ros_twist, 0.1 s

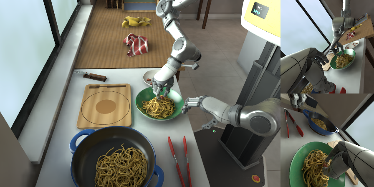R 429 -143 77, 0 0 -100, 98 20 0, 8, tips 16 34 133, 17 69 135, 6 47 78, -11 43 70. L 416 83 157, 18 -39 -90, -38 82 -43, 69, tips 12 -8 134, 25 -94 135, 6 -94 135, -12 -94 131. Base. Camera 816 466 705, -31 -69 -65, -92 40 2

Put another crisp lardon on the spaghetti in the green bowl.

right_twist: {linear: {x: -0.006, y: -0.012, z: 0.122}, angular: {x: 0.00, y: 0.00, z: 0.00}}
right_gripper: {position: 0.008}
right_thumb: {thumb_x: -0.011, thumb_y: -0.077, thumb_z: 0.014}
right_index: {index_x: -0.011, index_y: 0.056, index_z: 0.013}
right_middle: {middle_x: -0.005, middle_y: 0.000, middle_z: 0.052}
right_ring: {ring_x: 0.000, ring_y: 0.000, ring_z: 0.029}
left_twist: {linear: {x: 0.000, y: 0.000, z: 0.000}, angular: {x: 0.00, y: 0.00, z: 0.00}}
left_gripper: {position: 0.069}
left_thumb: {thumb_x: 0.000, thumb_y: 0.000, thumb_z: 0.000}
left_index: {index_x: 0.000, index_y: 0.000, index_z: 0.000}
left_middle: {middle_x: 0.000, middle_y: 0.000, middle_z: 0.000}
left_ring: {ring_x: 0.000, ring_y: 0.000, ring_z: 0.000}
cmd_vel: {linear: {x: 0.000, y: 0.000}, angular: {z: 0.00}}
